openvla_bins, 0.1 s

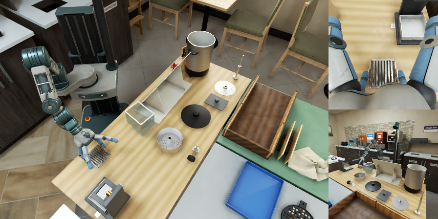R -337 231 1127, 56 76 32, -83 52 20, 160, tips 0 -122 140, 122 0 139, 0 78 157, -81 0 157. Base. Camera 1862, 1 -62 -78

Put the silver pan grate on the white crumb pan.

128 128 128 128 128 128 255 128 128 128 128 128 128 128 127 128 130 128 128 128 128 128
